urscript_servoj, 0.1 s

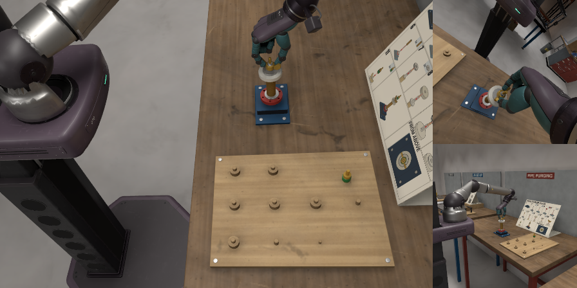R joints -45 78 -68 58 64 115 172, 529 181 1008, 0 0 -100, -100 3 0, 9, tips 14 29 123, 16 64 124, 7 43 71, -10 40 63, -21 39 57. Torso joints 802. Base. Camera 519 -558 1689, -13 59 -80, 99 5 -13
servoj([-0.7901, 1.3682, -1.1934, 1.0208, 1.1112, 2.0046, 3.0067])
rq_move(230)
set_thumb([0.014, 0.029, 0.123])
set_index([0.016, 0.064, 0.124])
set_middle([0.007, 0.043, 0.071])
set_ring([-0.010, 0.040, 0.063])
set_little([-0.021, 0.039, 0.057])
set_torso([0.802])
set_base([0.000, 0.000, 0.0000])

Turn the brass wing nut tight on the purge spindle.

servoj([-0.8013, 1.3580, -1.1878, 1.0075, 1.0468, 2.0045, 2.9114])
rq_move(219)
set_thumb([0.015, 0.025, 0.124])
set_index([0.015, 0.068, 0.125])
set_middle([0.007, 0.043, 0.072])
set_ring([-0.010, 0.040, 0.065])
set_little([-0.021, 0.039, 0.058])
set_base([0.000, 0.000, -0.0005])
